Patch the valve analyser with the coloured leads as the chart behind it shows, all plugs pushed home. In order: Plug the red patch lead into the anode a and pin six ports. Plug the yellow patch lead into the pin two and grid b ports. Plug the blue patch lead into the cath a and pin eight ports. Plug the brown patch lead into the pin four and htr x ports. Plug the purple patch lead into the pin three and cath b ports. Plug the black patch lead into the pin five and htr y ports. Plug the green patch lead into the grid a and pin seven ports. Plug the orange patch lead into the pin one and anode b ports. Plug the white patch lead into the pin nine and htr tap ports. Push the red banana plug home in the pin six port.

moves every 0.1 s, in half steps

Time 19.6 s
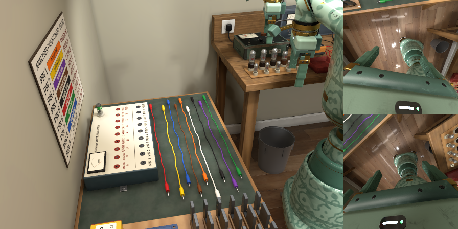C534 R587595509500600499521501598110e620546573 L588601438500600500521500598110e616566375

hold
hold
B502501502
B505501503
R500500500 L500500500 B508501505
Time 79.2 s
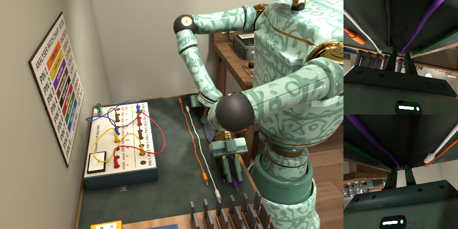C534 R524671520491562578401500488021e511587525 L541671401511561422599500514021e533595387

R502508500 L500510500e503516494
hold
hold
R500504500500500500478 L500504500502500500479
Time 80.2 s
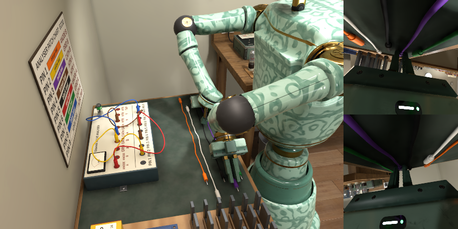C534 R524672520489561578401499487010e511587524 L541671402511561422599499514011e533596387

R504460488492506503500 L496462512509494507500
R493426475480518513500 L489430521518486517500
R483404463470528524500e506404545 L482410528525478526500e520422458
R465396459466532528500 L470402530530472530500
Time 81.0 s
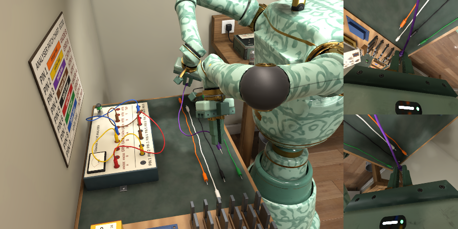C534 R510638506491586551408474528010e516557541 L528640412503587451586523546010e543570373

R417428456466532530500 L428424524532472531500e528480472
R412432453464532529500 L422430524532474533500e521490477
R408438453464532529500 L420436527532474533500
R404448450464532529500e497506504 L417444531532472533500
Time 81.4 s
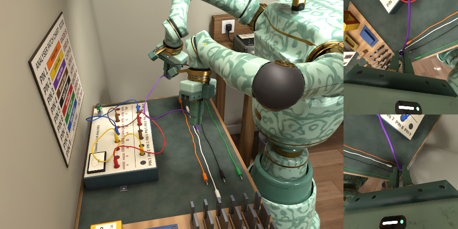C534 R489622494481594528427468560010e519552546 L510623418488596474566527570010e547567368

R401456444464532529500 L410450534532472533500
R399468442464530529500 L406462537532474533500
R398476437463532531500 L401472541532474533500
R396488435463532531500 L401486543532472533500
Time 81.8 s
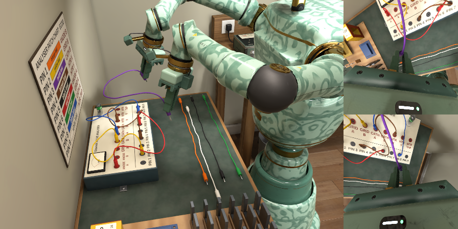C534 R467615482466594509450474583010e517556543 L490615425469595491543522587010e545570369

R396498433463530531500 L401498545532472533500
R396510431463530531500 L403516547534474535500
R402524434463532531500 L409534544534474535500
R427558447466530530500 L437566532530474532500
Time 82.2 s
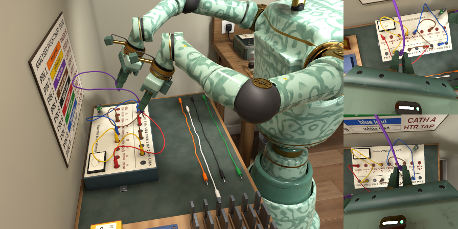C534 R446618468448586496476490597010e514564533 L470620434448585504521508597010e540579374

R455592463468526528500 L469596520526476528500
R480616481479516519500e487558490 L490614511518486519500
R497620492 L501614504
R505592497 L504586503
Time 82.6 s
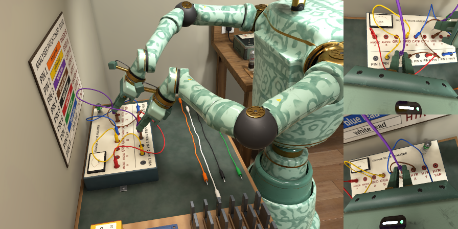C534 R441638465439579492486500599010e511576530 L467639435439579507512500599010e541595372

R506558499 L504556503
R504528501 L504528503
R504514501 L504514501
R502506500 L502506500
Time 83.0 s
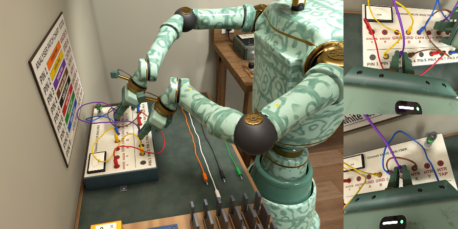C534 R442646465439579491486500599010e510581529 L467647436439579507512500599010e541600373

hold
L502500500
R502500500
hold
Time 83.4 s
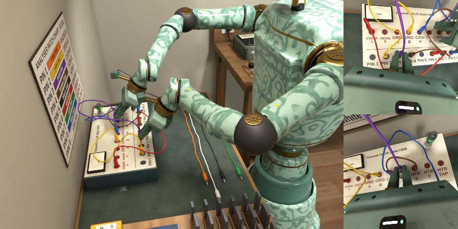C534 R442647465439579492486500599010e510581529 L467648436439579507512500599010e542600373

hold
hold
hold
R502502500 L502502500
